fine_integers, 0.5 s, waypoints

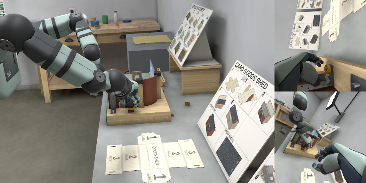R 545 -143 189, -7 44 -89, 55 77 34, 12, tips 13 27 104, 20 51 105, 5 52 105, -8 34 55. L 564 73 81, 28 33 -90, -86 50 -9, 39, tips 13 -13 105, 20 -65 106, 5 -65 106, -8 -34 56. Base. Camera 545 -1140 590, 4 94 -35, 100 -6 -5
54462,-14297,18942,-7998,-27694,-6187,1189,1283,2702,10418,2030,5134,10526,541,5167,10525,-845,3353,5498,56389,7273,8052,-13726,23366,2001,3934,1282,-1310,10462,1963,-6489,10564,521,-6518,10564,-826,-3398,5554,0,0,0

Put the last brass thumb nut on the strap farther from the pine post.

54421,-14249,23842,-8001,-27701,-6167,1190,1300,2709,10420,2029,5140,10525,539,5174,10523,-843,3353,5508,56351,7248,14805,-13723,23358,2005,3939,1286,-1239,10463,1961,-6510,10566,475,-6509,10561,-824,-3399,5565,4,12,-2
